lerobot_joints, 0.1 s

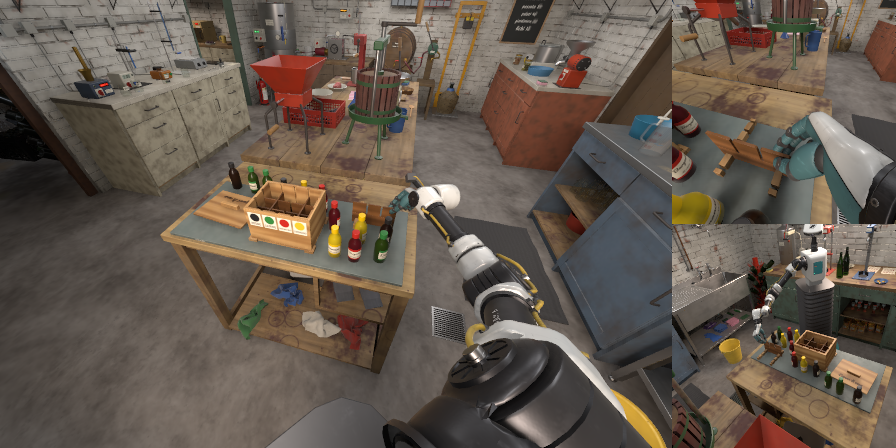R joints 20 53 66 57 -44 40, 532 -629 106, 44 37 -82, 65 -76 0, 2, tips 15 36 125, 24 53 126, 7 53 126, -10 40 66, -22 39 60. Torso joints 356. Base. Head -35 40. Camera 76 -54 664, 61 -43 -67, -57 -82 1
{"j1.pos": 20.0, "j2.pos": 53.5, "j3.pos": 66.3, "j4.pos": 56.8, "j5.pos": -44.4, "j6.pos": 39.8, "grip.pos": 3, "thumb_x.pos": 15.0, "thumb_y.pos": 35.9, "thumb_z.pos": 125.0, "index_x.pos": 24.0, "index_y.pos": 53.4, "index_z.pos": 125.6, "middle_x.pos": 6.7, "middle_y.pos": 53.3, "middle_z.pos": 126.2, "ring_x.pos": -10.0, "ring_y.pos": 40.2, "ring_z.pos": 66.2, "little_x.pos": -21.6, "little_y.pos": 39.2, "little_z.pos": 59.7, "t1.pos": 355.5, "forward.pos": 0.0, "left.pos": 0.0, "turn_left.pos": 0.0, "pan.pos": -34.5, "tilt.pos": 40.5}

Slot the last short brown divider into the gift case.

{"j1.pos": 20.1, "j2.pos": 53.4, "j3.pos": 66.3, "j4.pos": 56.7, "j5.pos": -44.4, "j6.pos": 39.8, "grip.pos": 0, "thumb_x.pos": 15.9, "thumb_y.pos": 47.9, "thumb_z.pos": 121.0, "index_x.pos": 23.0, "index_y.pos": 49.4, "index_z.pos": 123.6, "middle_x.pos": 5.7, "middle_y.pos": 48.3, "middle_z.pos": 123.2, "ring_x.pos": -10.0, "ring_y.pos": 40.2, "ring_z.pos": 63.2, "little_x.pos": -20.5, "little_y.pos": 39.2, "little_z.pos": 56.7, "t1.pos": 355.5, "forward.pos": 0.0, "left.pos": 0.1, "turn_left.pos": 0.0, "pan.pos": -34.5, "tilt.pos": 40.5}
